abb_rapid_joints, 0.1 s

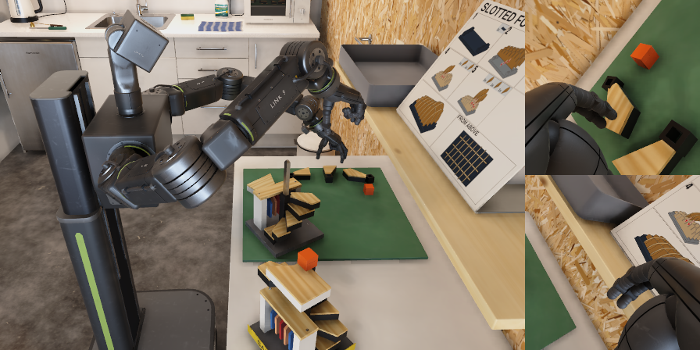R joints 132 49 -97 87 104 -72 17, 551 -200 1180, 13 6 -99, 90 42 14, 60, tips 12 3 104, 19 76 105, 5 75 105, -8 33 55, -18 33 50. L joints 92 47 -102 76 83 -44 17, 657 263 831, 0 0 -100, -96 29 0, 73, tips 13 4 105, 20 -82 105, 5 -82 105, -9 -34 55, -18 -33 50. Torso joints 597. Base. Camera 318 -1010 1561, 6 85 -53, 100 -7 1
T_ROB_R: MoveAbsJ [132.1,48.6,-96.8,87.5,104.3,-72.2,17.5], vmax, fine, tool0;
T_ROB_R: g_MoveTo 59.8;
T_ROB_R: Set_thumb [12.4,3.2,104.5];
T_ROB_R: Set_index [19.4,76.0,104.9];
T_ROB_R: Set_middle [4.7,75.3,104.9];
T_ROB_R: Set_ring [-8.2,33.4,55.1];
T_ROB_R: Set_little [-17.5,32.5,49.9];
T_ROB_L: MoveAbsJ [91.7,47.2,-101.7,76.4,83.4,-43.9,16.9], vmax, fine, tool0;
T_ROB_L: g_MoveTo 73.0;
T_ROB_L: Set_thumb [12.7,3.6,104.6];
T_ROB_L: Set_index [20.4,-81.7,105.4];
T_ROB_L: Set_middle [5.0,-82.5,105.2];
T_ROB_L: Set_ring [-8.5,-33.7,55.4];
T_ROB_L: Set_little [-18.2,-33.0,50.2];
Set_torso [596.7];
Set_base [0.0,0.0,0.0];

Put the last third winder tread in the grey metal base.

T_ROB_R: g_MoveTo 60.5;
T_ROB_R: Set_thumb [12.5,2.4,104.2];
T_ROB_R: Set_index [19.4,76.0,104.8];
T_ROB_R: Set_middle [4.7,75.4,104.9];
T_ROB_R: Set_ring [-8.2,33.6,54.7];
T_ROB_R: Set_little [-17.6,32.6,49.8];
T_ROB_L: MoveAbsJ [90.3,47.0,-102.1,76.3,82.4,-42.5,17.5], vmax, fine, tool0;
T_ROB_L: g_MoveTo 64.9;
T_ROB_L: Set_thumb [12.7,-0.4,104.6];
T_ROB_L: Set_index [19.4,-76.7,105.4];
T_ROB_L: Set_middle [5.0,-77.4,105.2];
T_ROB_L: Set_ring [-8.6,-33.7,55.1];
T_ROB_L: Set_little [-17.9,-33.0,49.7];
